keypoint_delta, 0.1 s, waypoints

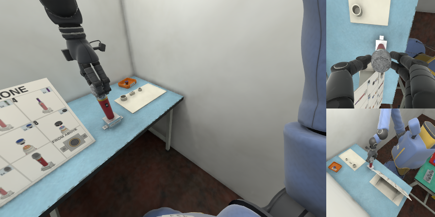R -268 228 394, 0 100 0, 78 0 -62, 45, tips 0 -34 176, 15 33 178, -15 34 178. Base. Camera 1195, 0 65 76, 100 0 0

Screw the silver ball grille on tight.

R500500501550500510454500490t500524492i500481494m500481495 B500500500
